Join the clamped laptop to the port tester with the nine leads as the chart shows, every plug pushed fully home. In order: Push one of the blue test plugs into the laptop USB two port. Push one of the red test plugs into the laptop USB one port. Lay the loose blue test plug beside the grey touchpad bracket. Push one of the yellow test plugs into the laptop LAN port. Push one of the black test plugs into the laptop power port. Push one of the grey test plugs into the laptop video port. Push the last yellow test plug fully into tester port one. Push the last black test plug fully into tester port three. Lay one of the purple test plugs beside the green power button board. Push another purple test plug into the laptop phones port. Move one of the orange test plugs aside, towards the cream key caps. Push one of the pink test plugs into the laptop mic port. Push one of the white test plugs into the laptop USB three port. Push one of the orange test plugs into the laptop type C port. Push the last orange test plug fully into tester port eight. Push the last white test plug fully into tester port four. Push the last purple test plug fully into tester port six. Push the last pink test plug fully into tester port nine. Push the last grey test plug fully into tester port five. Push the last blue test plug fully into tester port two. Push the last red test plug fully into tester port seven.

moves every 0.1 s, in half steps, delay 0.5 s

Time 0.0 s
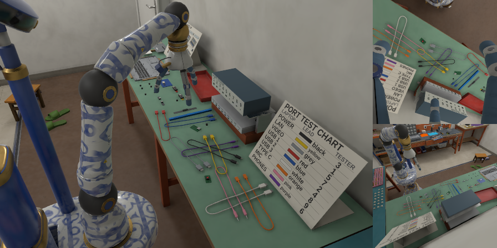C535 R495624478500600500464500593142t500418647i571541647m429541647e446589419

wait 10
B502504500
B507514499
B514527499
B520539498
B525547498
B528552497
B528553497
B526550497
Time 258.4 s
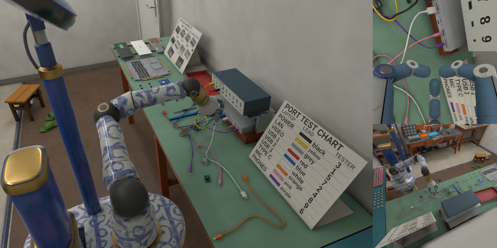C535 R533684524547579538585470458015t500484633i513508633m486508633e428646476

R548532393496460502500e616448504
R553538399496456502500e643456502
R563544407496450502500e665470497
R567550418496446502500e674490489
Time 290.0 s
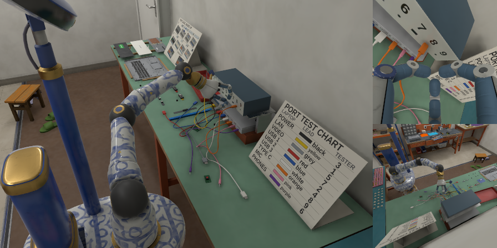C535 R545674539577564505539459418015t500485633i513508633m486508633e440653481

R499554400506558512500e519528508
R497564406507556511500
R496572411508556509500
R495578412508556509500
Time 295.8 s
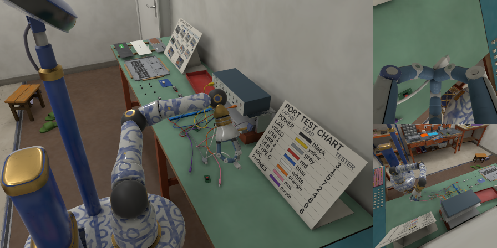C535 R542694466525584451441473424000t500491633i505503631m492506633e449659484

R423442534496494499500t500517486i481489481m522486478
R424444532497496500500e460468476
R429448529497496500500t500518485i480488479m523486476e463460473
R443456524497496500500e470468477
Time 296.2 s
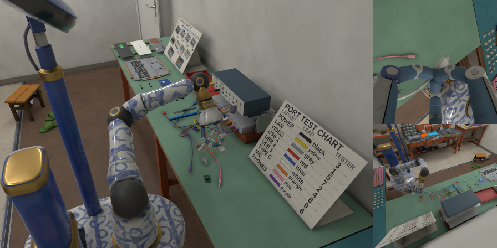C535 R530682473528583451444473422000t500491633i505503631m492506633e438654481

R458468518t500519484i479488478m524485475e482470481
R480484510
R493494502500500500500i480488479m523485476
Rt500515488i483490484m519487481
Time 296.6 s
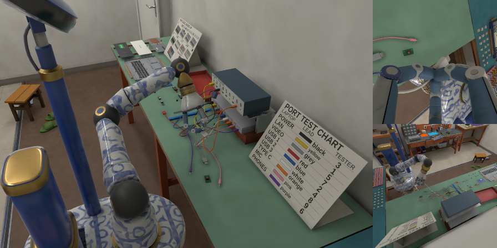C535 R512668481531582451448472420000t500491633i505503631m492506633e427649476

Ri484490485m519488482
hold
hold
hold
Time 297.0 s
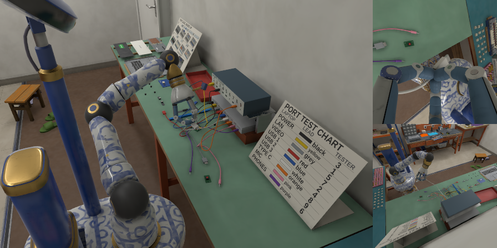C535 R505662484532581451449471419000t500491633i505503631m492506634e423643472

hold
hold
B500503500
B500509501
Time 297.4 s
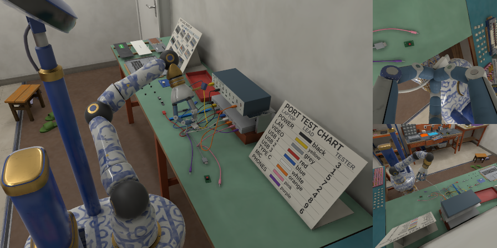C535 R505663484532581451449471419000t500491633i505503632m492506634e422643472

B499516501
B499523501
B499529500
B499536500
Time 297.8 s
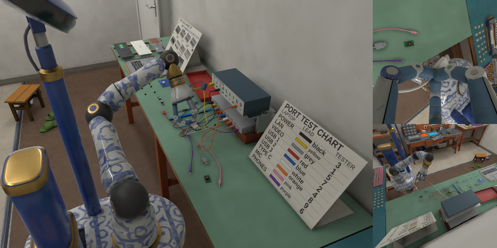C535 R505663484532581451449471419000t500491633i505503632m492506634e422643472

B499540501
B499542501
B499543501
B498545501
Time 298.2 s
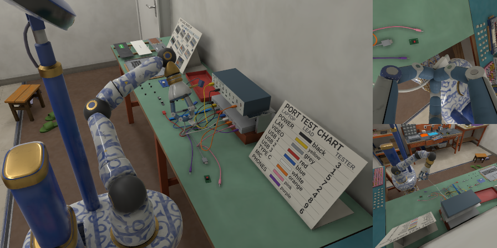C535 R501663491532581451449471419000t500491633i505503632m492506634e420643478

B498543501
B499541501
B499536501
B499532501
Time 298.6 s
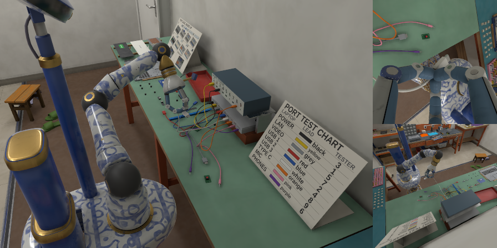C535 R496663504532581451449471419000t500491633i505503632m492506634e414643492

B499526501
B500519500
B500511500
hold
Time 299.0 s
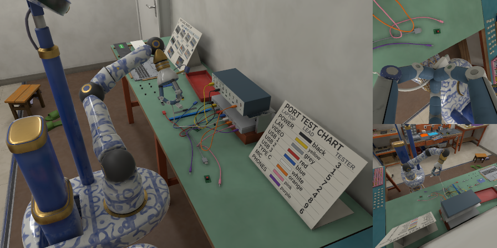C535 R488663523532581451450471419000t500491633i505503632m492506634e407643509

hold
hold
hold
hold
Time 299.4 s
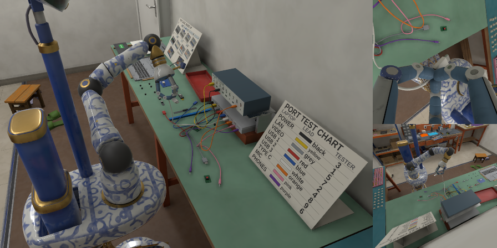C535 R484663532532581451450471419000t500491633i505503632m492506634e402643519

R507498511499490502500
R515496527497478500500
R524494541496466499500
R529492551494456501500
R534492554494452501500t500517487i482489482m521487479
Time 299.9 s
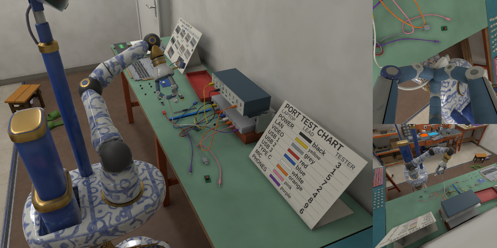C535 R484663532532581451450471419000t500491633i505503632m492506634e402643520

R535494555494450498500t500518485i480488479m523485476
R534496554494450498500t500520483i478487476m525484473
R534500554494448498500
R536508551495450496500
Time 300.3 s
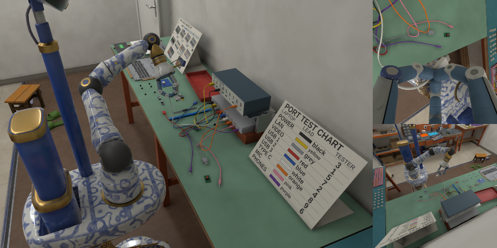C535 R487662537539580454461469413000t500491633i505503632m492506634e403642520

R539516548495450496500
R540524546495450496500e492500497
R543528546497448495500
R544532544498450493500
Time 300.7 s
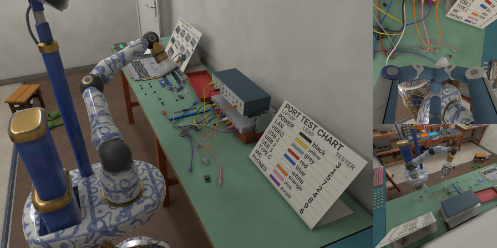C535 R495661549552578466493464407000t500491633i505503632m492506634e404639520

R547534544498452493500
R554542542498454493500i477487475
R559548541499456494500
R552544531501468496500
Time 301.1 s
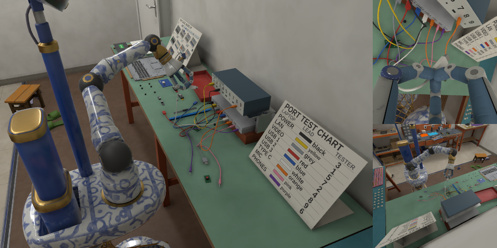C535 R503664560563576482524460412000t500492633i505503632m492506634e405638519

R541536522500478497500
R524520511501488498500
hold
Rt500519484i478488478m523485475
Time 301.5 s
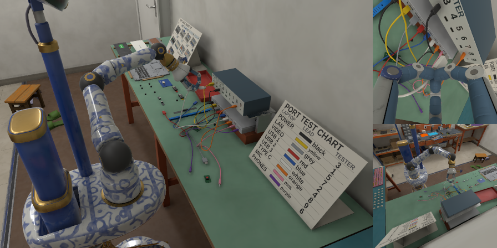C535 R513672569568573502550455426000t500492633i505503632m493505634e406636519

Rt500515488i482490483m520488481
R502502501i483490484
R509510505499500494500
R520518510501502488500m519488481
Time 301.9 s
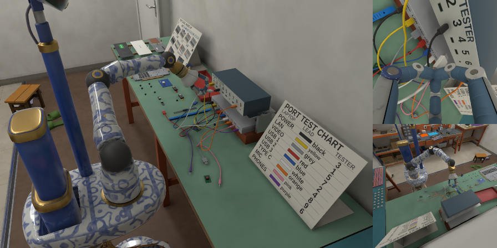C535 R522679575568572513561454436000t500492633i505503632m493505634e412635520

R530526516503504487500
R536528518504504485500
R535522517501502488500
R526514513t500517486i481489481m521486478e517526514
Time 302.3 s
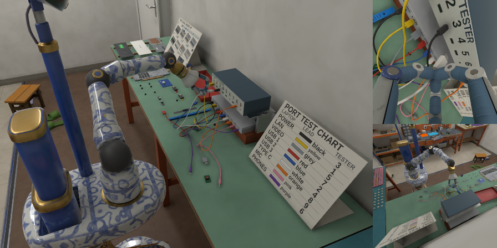C535 R522679575568572514562454436000t500492634i505503632m493505634e412634520

R516506505m521487479
Rt500515488i483490484m519488482
hold
Rm519488481
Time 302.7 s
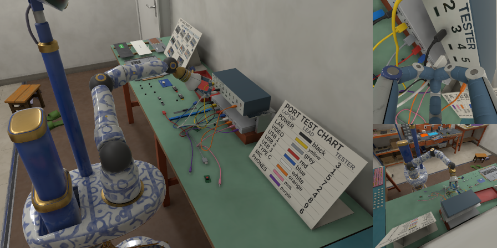C535 R527683577573567513557450434000t500492634i505503632m493505634e414642524

hold
hold
hold
hold
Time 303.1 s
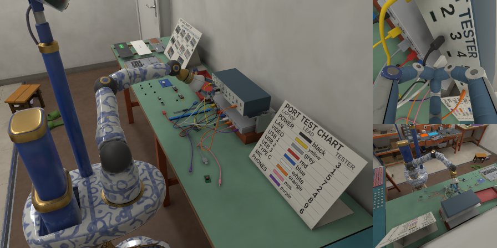C535 R532686579576564513555448434000t500492634i505503632m493505634e416645526

hold
hold
R503498502501500498500
R506498502502500497500
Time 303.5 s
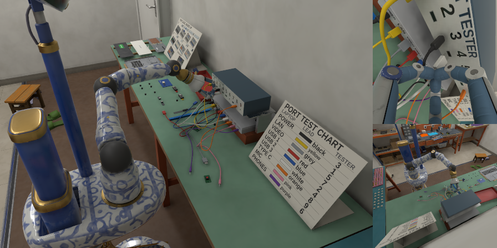C535 R532686579576564513555449434000t500492634i505503632m493505634e416645526

R507498501
R507500501501500498500
R510502500
R510504500
R512502501
R510498503t500516487i481489482m520487480
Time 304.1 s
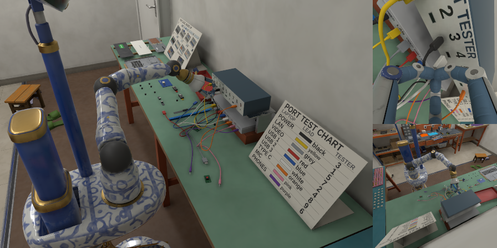C535 R532685580577563514554448434000t500492634i505503632m493505634e416645526

R513498505t500518485i480488479m522486477
R515500507t500519483i478487476m524485474
R517500508t500520482i477487475m525484472
R518500506
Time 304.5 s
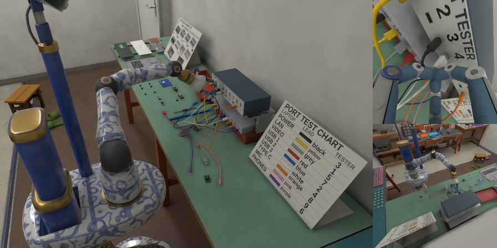C535 R534686579577562514554448433000t500492633i505503632m493505634e417645526

R502502501500500500500
R501504498
hold
hold
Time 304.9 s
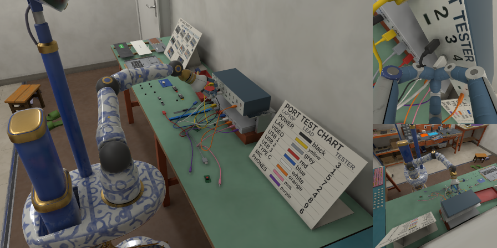C535 R535685580577562514554448433000t500492633i505503632m493505634e419645527

hold
hold
R498498499
R497498498
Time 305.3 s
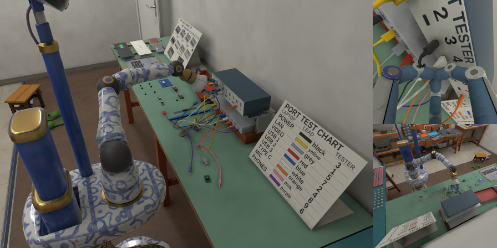C535 R536686580577562514554448434000t500492634i505503632m493505634e419645527

Rt500519484i478487477m524485475
R496500499t500519483i477487476m524485473
Rt500520482i477486475m525484472
Ri476486474m525484471
hold
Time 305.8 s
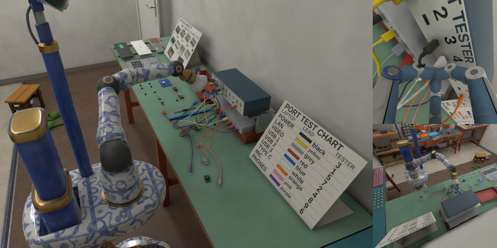C535 R536686580577562514554448434000t500492634i505503632m493505634e419645527

hold
R496498499500502500500
R500498500
R503500502
R508500503t500519483i478487476m524485474
R512500504t500516486i481489481m521486479
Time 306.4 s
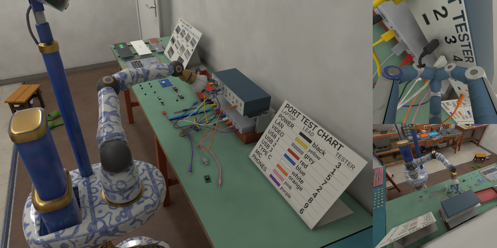C535 R536686580577562514554448434000t500492634i505503632m493506634e419645527

R516500505t500518484i479488478m523485476
R518500506t500520483i477487476m525484473
R519500508t500521482i476486474m526484471
R503502502500500500500
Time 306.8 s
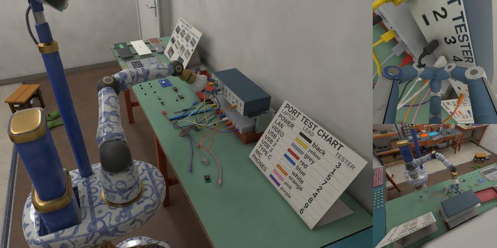C535 R535686580577562514554448433000t500492634i505503632m493506634e419645527

hold
hold
hold
hold
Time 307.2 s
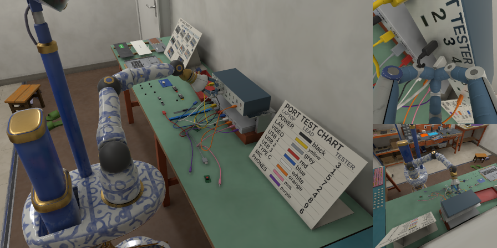C535 R536685580577563514554448433000t500492634i505503632m492506634e420646527

hold
R503500500
R501500498
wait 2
Rt500518483i478487477m524485474
Rt500510491i488493488m514490486
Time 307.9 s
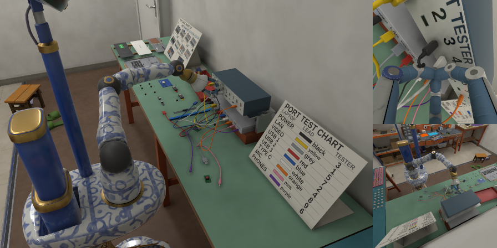C535 R536685580577563514554449433000t500492634i505503632m493506634e420645527

Rt500499497i502501498m501498496
Rt500495499i507504500m496501498
Rt500494499m495501499
R497500500t500494500m495501500
Rm497501500
Rt500496501m499501500
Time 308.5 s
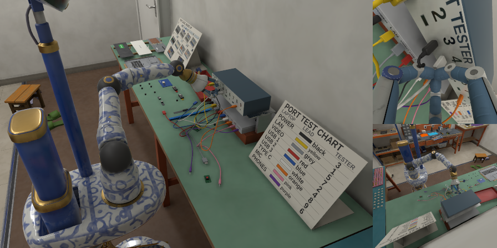C535 R536685580577562514554448433000t500492634i505503632m493505634e420645527

R499494502
R495484503m501500500
R489472504t500495501i502501500m498501500
R484460505
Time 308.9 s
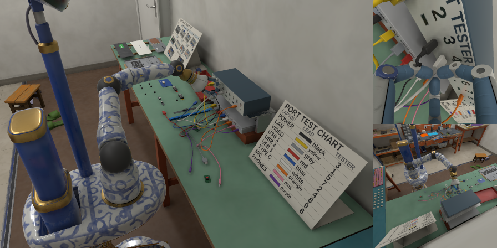C535 R536685580577563514554449433010t500487632i511507632m488506633e420645527

R479454504
R480458502t500501500
R484470500t500503500
hold
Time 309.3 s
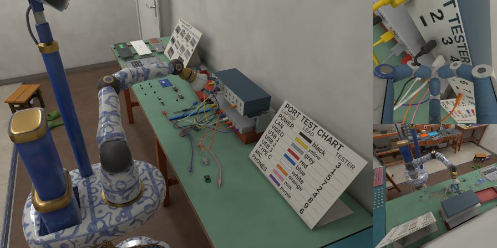C535 R535684580577563514554449433012t500485632i512507633m488507633e419645527

hold
hold
hold
R492490481500512500500
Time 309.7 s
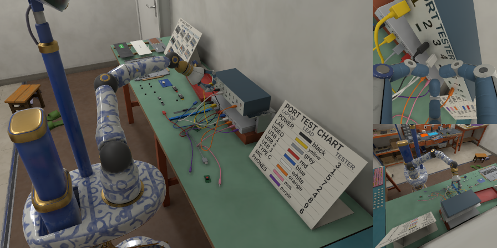C535 R531675581577563514554449433017t500482633i513508633m486508633e417641525

R484482462500528503500
R473476443501542506500
R470474431501552508500
R468476424503558510500
R469486423503560510500e511516509
